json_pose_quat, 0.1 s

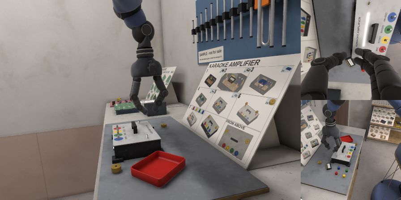R 714 -19 120, 1 1 -100, -97 26 -1, 20, tips 0 -22 176, 15 20 178, -15 20 178. Base. Camera 419 -614 252, 45 88 -16, 88 -46 -7
{"arm": {"position": [0.714, -0.019, 0.120], "rotation": [0.006, -0.608, 0.794, -0.001], "gripper": 0.020, "thumb": [0.000, -0.022, 0.176], "index": [0.015, 0.020, 0.178], "middle": [-0.015, 0.020, 0.178]}, "base": [0.000, 0.000, 0.000]}

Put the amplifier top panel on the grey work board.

{"arm": {"position": [0.672, -0.042, 0.123], "rotation": [0.001, -0.608, 0.794, 0.002], "thumb": [0.000, -0.022, 0.177]}, "base": [0.000, 0.000, -0.001]}
